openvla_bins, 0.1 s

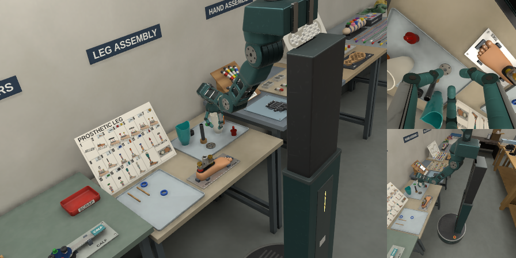R 126 -23 1931, 13 85 50, -58 48 -66, 38, tips 0 -27 153, 24 14 152, -24 14 153. Base. Camera 1119, -14 -86 -50

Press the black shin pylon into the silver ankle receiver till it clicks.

128 128 128 128 128 128 66 128 128 128 128 128 128 128 128 128 149 128 128
